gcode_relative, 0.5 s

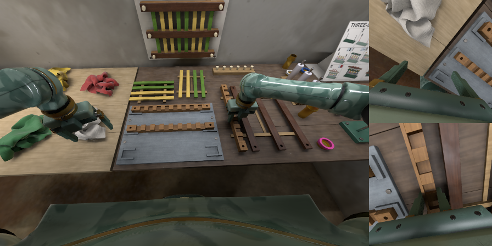R 480 -252 27, 0 -1 -100, 1 -100 1, 29. L 376 323 128, 0 0 -100, 39 -92 0, 110. Base. Camera 151 -2 521, 54 -2 -84, -3 -100 0

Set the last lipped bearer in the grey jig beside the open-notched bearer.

T1 G91 G1 X-5.1 Y3.8 Z25.6 A0.0 B0.2 C1.8 S0.0
